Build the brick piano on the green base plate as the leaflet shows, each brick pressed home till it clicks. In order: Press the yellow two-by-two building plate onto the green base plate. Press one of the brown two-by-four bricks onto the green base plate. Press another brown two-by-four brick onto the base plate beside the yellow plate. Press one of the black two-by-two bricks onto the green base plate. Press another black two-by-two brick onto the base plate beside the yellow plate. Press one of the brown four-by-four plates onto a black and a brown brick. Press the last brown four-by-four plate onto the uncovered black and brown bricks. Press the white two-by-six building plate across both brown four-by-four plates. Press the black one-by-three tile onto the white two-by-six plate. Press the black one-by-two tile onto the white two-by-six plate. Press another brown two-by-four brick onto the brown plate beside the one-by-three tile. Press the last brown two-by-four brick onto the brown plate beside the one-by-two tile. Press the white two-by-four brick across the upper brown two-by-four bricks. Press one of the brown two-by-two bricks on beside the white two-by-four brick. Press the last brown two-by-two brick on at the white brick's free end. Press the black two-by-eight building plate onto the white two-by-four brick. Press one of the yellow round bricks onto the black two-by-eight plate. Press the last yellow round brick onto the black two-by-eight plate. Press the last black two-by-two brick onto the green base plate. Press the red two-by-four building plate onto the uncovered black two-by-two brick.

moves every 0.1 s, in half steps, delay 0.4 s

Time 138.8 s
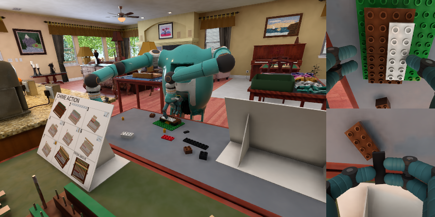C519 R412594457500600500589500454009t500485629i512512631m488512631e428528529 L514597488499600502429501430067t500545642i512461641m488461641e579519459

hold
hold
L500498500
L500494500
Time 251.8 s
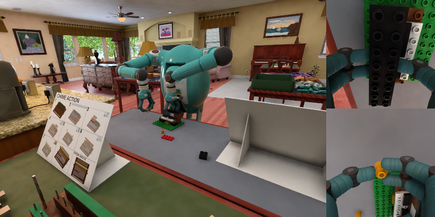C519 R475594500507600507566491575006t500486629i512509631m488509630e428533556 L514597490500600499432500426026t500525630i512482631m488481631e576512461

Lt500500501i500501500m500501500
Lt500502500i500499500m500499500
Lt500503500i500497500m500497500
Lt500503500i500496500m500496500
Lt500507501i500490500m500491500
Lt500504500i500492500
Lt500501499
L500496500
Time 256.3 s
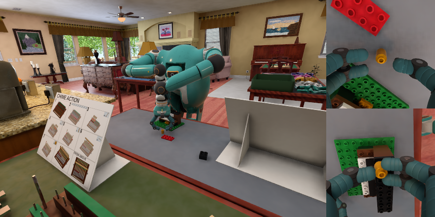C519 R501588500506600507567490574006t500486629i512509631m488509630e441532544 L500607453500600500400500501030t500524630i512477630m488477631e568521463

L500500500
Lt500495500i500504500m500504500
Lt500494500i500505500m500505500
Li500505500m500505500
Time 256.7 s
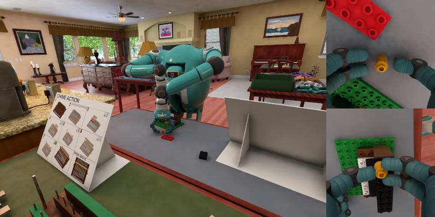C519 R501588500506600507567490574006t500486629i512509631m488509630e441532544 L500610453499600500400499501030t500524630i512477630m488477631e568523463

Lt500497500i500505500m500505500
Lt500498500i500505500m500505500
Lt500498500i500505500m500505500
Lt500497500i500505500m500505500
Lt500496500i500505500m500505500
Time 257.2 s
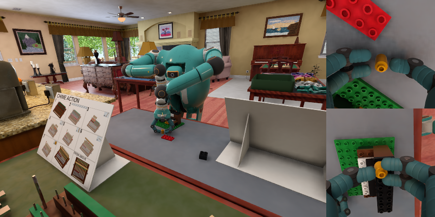C519 R501588500506600507567490574006t500486629i512509631m488509630e441532544 L500610453499600500400499502020t500519630i512482630m488482631e568523463

Lt500496500i500505500m500505500
Lt500496500i500505500m500505500
Lt500500499i500501499m500501499
Lt500497497i500502498m500502498
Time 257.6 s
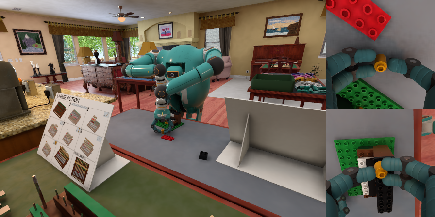C519 R501588500506600507567490574006t500486629i512509631m488509630e441532544 L500610453499600500400499502011t500516630i512488631m488488631e568523463

Lt500495496i500504497m500504497
Lt500494496
Lt500494497i500505497m500506497
hold
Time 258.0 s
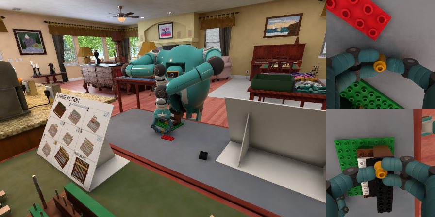C519 R501588500506600507567490574006t500486629i512509631m488509630e441532544 L500610453499600500400499501007t500514630i512490631m488490631e568523463

Li500506497
hold
hold
R500496500 L500498500
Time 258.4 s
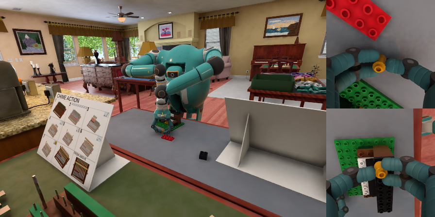C519 R501588500506600507567490574006t500486629i512509631m488509630e441532544 L500610453499600500400499501006t500513629i512490630m488490630e568523463

R500490500
R500488500 L500496500
R500490500 L500496500
R500494500 L500496500
L500494500
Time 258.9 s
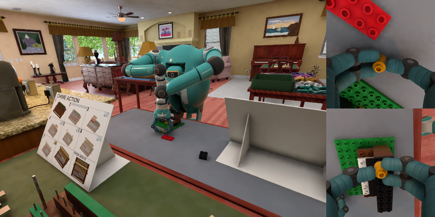C519 R501587500506600507567490574006t500486629i512509631m488509630e441532544 L500609453499600500400499502006t500513629i512490630m488490630e568523463

L500492500
L500490500
L500492500
L500492500
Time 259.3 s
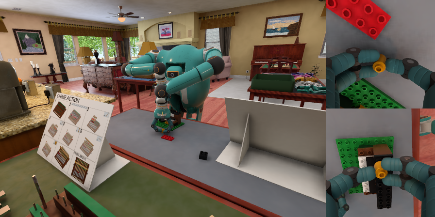C519 R501586500506600507567490574006t500486629i512509631m488509630e441531544 L500608453499600500400499502006t500513629i512490630m488490630e568522463

hold
hold
L500500500
Lt500495499
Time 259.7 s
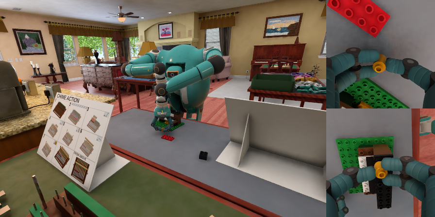C519 R501586500506600507567490574006t500486629i512509631m488509630e441531544 L500606453499600500400499502006t500513629i512490630m488490630e569521463

hold
R500502500
R500506498
R502510498
R502512500
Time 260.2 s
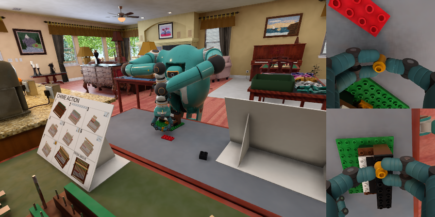C519 R501586500506600507567490574006t500486629i512509631m488509630e441531544 L500606453499600500400499501006t500513629i512491631m488490630e569521463

R500512500
R500510500
R500510500
R500508500
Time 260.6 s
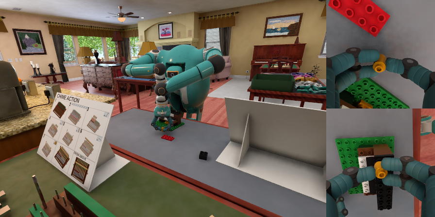C519 R502587500506600507567490574006t500486629i512509631m488509630e441532544 L500606453499600500400499501006t500513629i512490631m488490631e569521463

R498506500t500506497i500497499m500493495
R498506500
hold
R500502500
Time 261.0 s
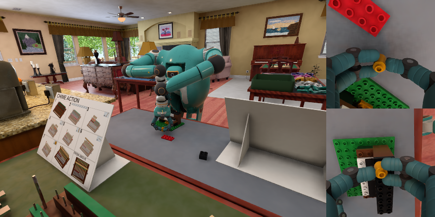C519 R502589500506600507567490574006t500486629i512509631m488509630e441533544 L500606453499600500400499501006t500513629i512490631m488490631e569521463

hold
hold
R500506498
R500510498
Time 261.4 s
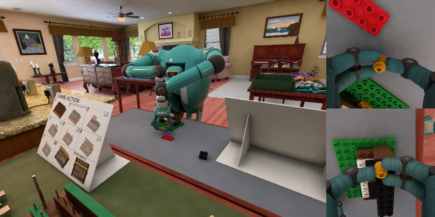C519 R501590500506600507567490574006t500486629i512509631m488509630e441534544 L500606453499600500400499501006t500513629i512490631m488490631e569521463

R500510500
hold
R500506500
hold
hold
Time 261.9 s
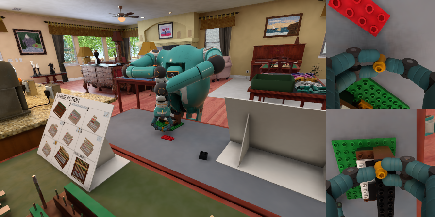C519 R501591500506600507567490574006t500486629i512509631m488509630e442534544 L500606453499600500400499501006t500513629i512490631m488490631e569521463

R500504500
R500502500t500504498i500497499m500495497
R500500500t500501499i500499499m500498499
Rt500499500i500501500m500501500
Rt500498500i500502500m500502500
Rt500497500i500504500m500504500
Rt500495500i500505500m500505500
Rt500493500i500510500m500509500
Rt500496500i500508500
Ri500505500
R500498500m500502501 L500498500
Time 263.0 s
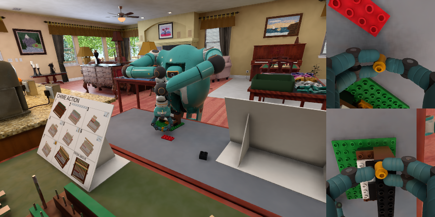C519 R501591500506600507567490574011t500483629i512512631m488512630e442534544 L500606453499600500400499501006t500513629i512490631m488490631e569521463

R500488500 L500490500500498498500
R500476500 L503476503500496498500i500506496
R501458504497502503500 L514462518501490496500
R502442511495500505500 L531450534502486492500
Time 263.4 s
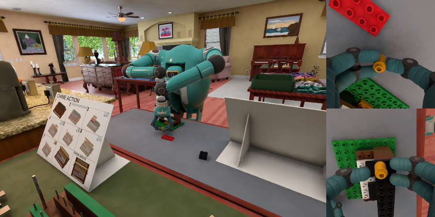C519 R501591500506600507567490574024t500478629i512520631m488520630e442534544 L500606453499600500400499501006t500513629i512490631m488490631e569521463

R505434522492500506500 L548448552500482490500
R506438528492500508500 L559452565500480490500e542454495
R503454521492500506500 L564456570502480490500e542456497
R503472513 L561458567502480490500
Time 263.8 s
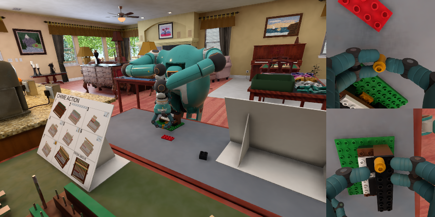C519 R501584500505600506568492573025t500478629i512520631m488520631e441529543 L502600456502600501400502496006t500513629i512491631m488490631e572515462

R501490506 L551470555502482490500
L538482540502488492500
L521500523501492496500
L508512510500494498500
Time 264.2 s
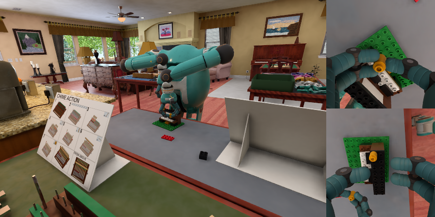C519 R502572505500600500568500574025t500478629i512520631m488520631e439523543 L515589470508600502402508481006t500513629i512490631m488490631e581506461

L502510502
L500504500
hold
hold
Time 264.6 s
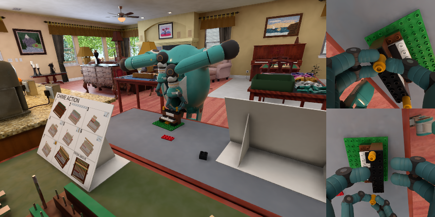C519 R502571505500600500568500574025t500478629i512520631m488520631e439523543 L522587478511599503405512472006t500513629i512490631m488490631e584505461

hold
L500504500
L502510500
L504510501500500502500
L502508500
L502506500
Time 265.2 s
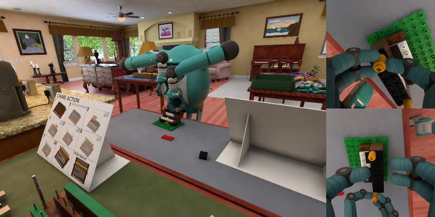C519 R502571505500600500568500574025t500478629i512520631m488520631e439523543 L522588478512599503405512472006t500513629i512490631m488490631e583505461

L500508500
hold
hold
L500502500
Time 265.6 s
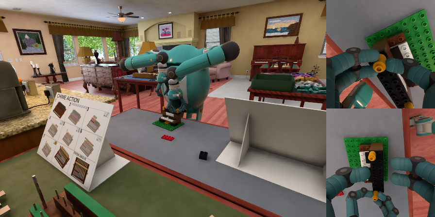C519 R502571505500600500568500574025t500478629i512520631m488520631e439523543 L523590478511599503405511472006t500513629i512490631m488490631e584506461

hold
hold
L500504500
L500508500
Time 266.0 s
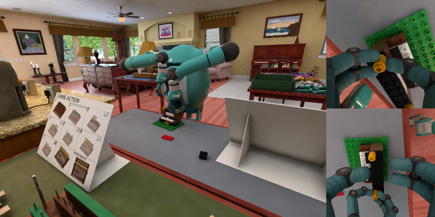C519 R502571505500600500568500574025t500478629i512520631m488520631e439523543 L523590478511599503405512472006t500514630i512491630m488491630e584507461

L500510500
L500510500
hold
hold
L500506500
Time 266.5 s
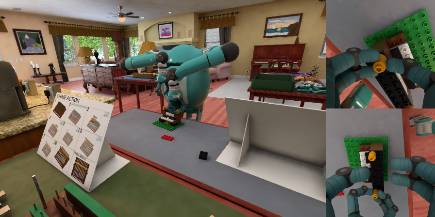C519 R502571505500600500568500574025t500478629i512520631m488520631e439523543 L523591478511599503405511472006t500513630i512491630m488491630e584507461

L500504500t500497499i500505498m500504499
L500502500t500499499i500502499m500502499
L500500500t500501500i500499500m500499500
Lt500502500i500498500m500498500
Lt500503500i500496500m500496500
Lt500505500i500495500m500495500
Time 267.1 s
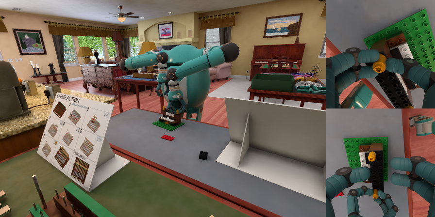C519 R502571505500600500568500574025t500478629i512520631m488520631e439523543 L523591478511599503405511472008t500514629i512490630m488490630e584507461

Lt500506500i500491500m500491500
Lt500504500
hold
L500498500t500502500i500497500
L500490498500498500500t500509501i500491501m500491501
L501482494498494500500
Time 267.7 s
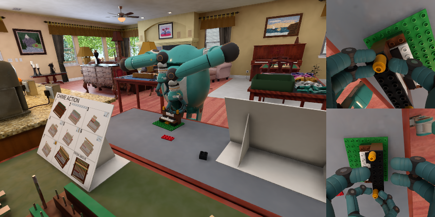C519 R502571505500600500568500574025t500478629i512520631m488520631e439523543 L523591478511599503405511472020t500520629i512483630m488483630e584507461

L506482475498488500500t500507500
L514486450498484502500t500503500i500497500
L520494421497476503500
L526502397497470503500
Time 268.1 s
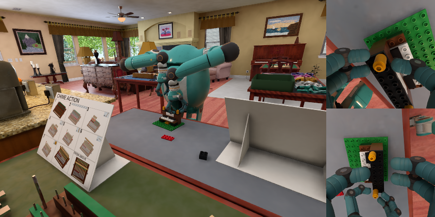C519 R502571505500600500568500574025t500478629i512520631m488520631e439523543 L523590478511599503405511470033t500526630i512476631m488476630e584506461

L529510383495466503500e533500501
L530514378495462503500
R500500500 L531518376495462503500
L531522376495462505500
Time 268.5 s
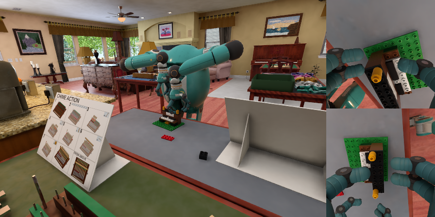C519 R502571505500600500568500574025t500478629i512520631m488520631e439523543 L526587465509600503411509456042t500530630i512471631m488472631e592505462

L531526376495462505500
L530528378497462503500
L529526383497464503500
L525524391495468503500
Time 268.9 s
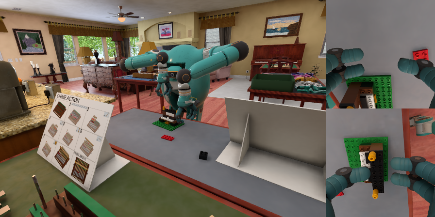C519 R502571505500600500568500574025t500478629i512520631m488520631e439523543 L534590438506600502426506432042t500530630i512471631m488472631e595508461

L521522408495472503500
L517522428497478503500
L511522453498484502500
L505526479498488502500
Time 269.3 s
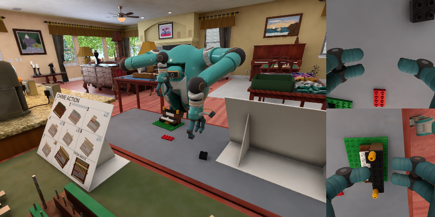C519 R502571505500600500568500574025t500478629i512520631m488520631e439523543 L541596411502600502448503415042t500530630i512471631m488471631e588517461

L502518492
hold
hold
L497506497
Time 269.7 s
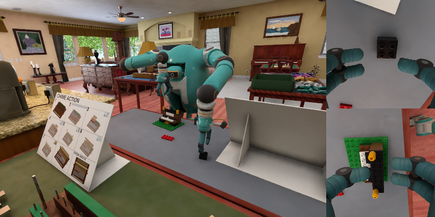C519 R502571505500600500568500574025t500478629i512520631m488520631e439523543 L545600398500600501462501408042t500530630i512471631m488471631e577525462

L495512497
L496524499
L500532500
L500528500
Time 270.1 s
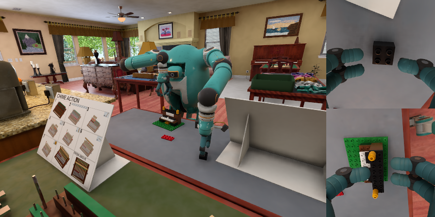C519 R502571505500600500568500574025t500478629i512520631m488520631e439523543 L545602397500600500463500407042t500530630i512471631m488471631e576526462

L500518500
L500510500
hold
hold
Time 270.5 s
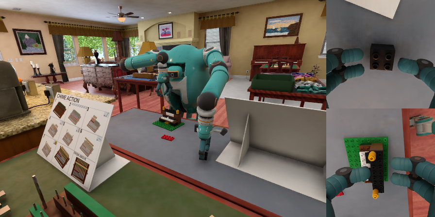C519 R502571505500600500568500574025t500478629i512520631m488520631e439523543 L544608397500600500463500407042t500530630i512471631m488471631e572531464

Lt500493500i500504500m500504500
Lt500492500i500505500m500505500
Li500505500m500505500
Li500505500m500505500
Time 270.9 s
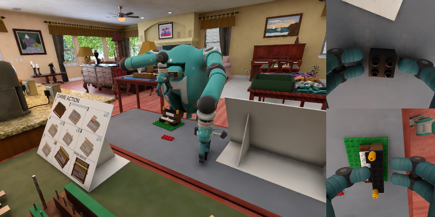C519 R502571505500600500568500574025t500478629i512520631m488520631e439523543 L544609397500600500463500407042t500530630i512471631m488471631e571532464

Li500505500m500505500
Lt500503500i500501500m500501500
Lt500499497i500502498m500502498
Lt500494496i500505497m500505497
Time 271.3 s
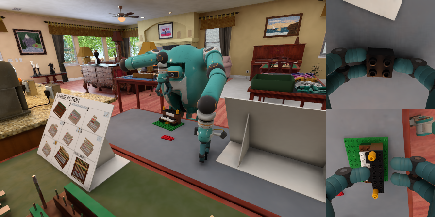C519 R502571505500600500568500574025t500478629i512520631m488520631e439523543 L544609397500600500463500407030t500523630i512476631m488476631e571532464

Lt500490495i500507497m500507497
Lt500492497
Lt500491497i500508498m500508498
hold
Li500508497m500509497
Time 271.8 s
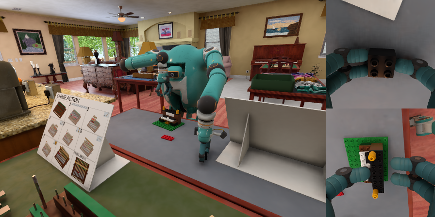C519 R502571505500600500568500574025t500478629i512520631m488520631e439523543 L544609397500600500463500407028t500523628i512479630m488479630e571532464

Lt500490496
hold
L498498500
hold
L500496500
L502494500
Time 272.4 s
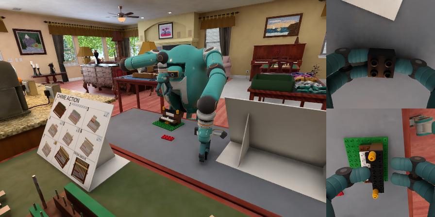C519 R502571505500600500568500574025t500478629i512520631m488520631e439523543 L544609397500600500463500407026t500523629i512479630m488479630e571532464

L500492500
L500488500500504500500
L497482503500510498500
L490478518500520500500
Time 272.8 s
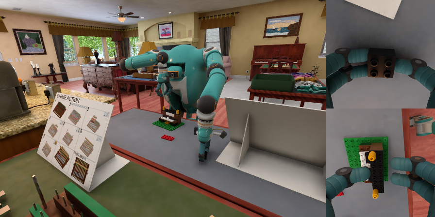C519 R502571505500600500568500574025t500478629i512520631m488520631e439523543 L544609397500600500463500407026t500523629i512479630m488479630e571531464

L482476535500528500500
L473474555500540500500
L462476575502550500500
L456476584502556500500
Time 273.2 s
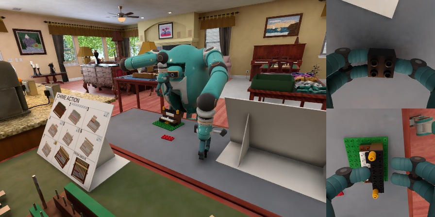C519 R502571505500600500568500574025t500478629i512520631m488520631e439523543 L543605398501600500458500409026t500523629i512479630m488479630e576527462

L451474587500558502500e521462499
L453476590502560500500
L453480590502560500500
L452490592502560500500
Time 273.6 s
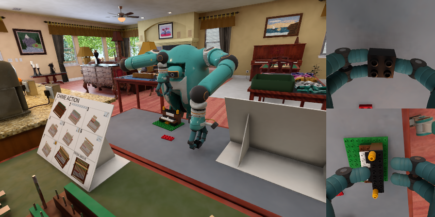C519 R502571505500600500568500574025t500478629i512520631m488520631e439523543 L536600411501600500431500428026t500523629i512479630m488479630e587518461

L452494592502560500500
L452500592502560500500
L451506589502558502500
L451514589500558502500
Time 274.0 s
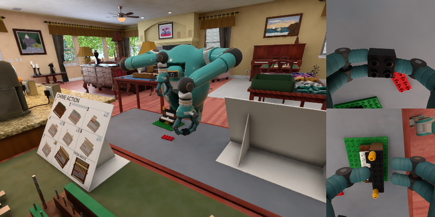C519 R502571505500600500568500574025t500478629i512520631m488520631e439523544 L525596431500600500406500466026t500523629i512479630m488479630e588512461

L453518590500560500500
L456518586502558500500e452508503
L456518582502554500500e449508507
L464520570502546500500e453512508
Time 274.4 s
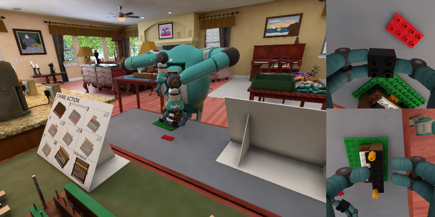C519 R502571505500600500568500574025t500478629i512520631m488520631e439523543 L514596450500600500401500511026t500523629i512479630m488479630e582513461

L471520553500538502500
L484524533500526502500
L495520513500516500500
L500514502502508500500
